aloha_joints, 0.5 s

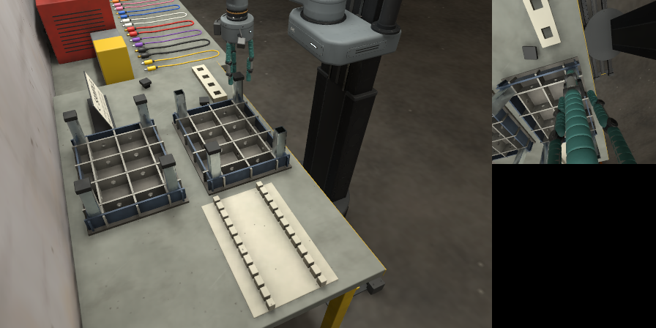R joints 71 -101 29 125 -8 30 86, 377 2 149, 1 0 -100, -90 -45 -1, 57. Torso joints 876. Base. Camera 808 994 783, -30 -65 -70, -91 42 0
[1.246, -1.763, 0.507, 2.176, -0.138, 0.524, 1.497, 0.45, 0.876, 0.000, 0.000, 0.000]

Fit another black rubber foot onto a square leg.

[1.212, -1.553, 0.434, 2.077, -0.193, 0.736, 1.214, 0.45, 0.876, 0.000, 0.000, 0.000]
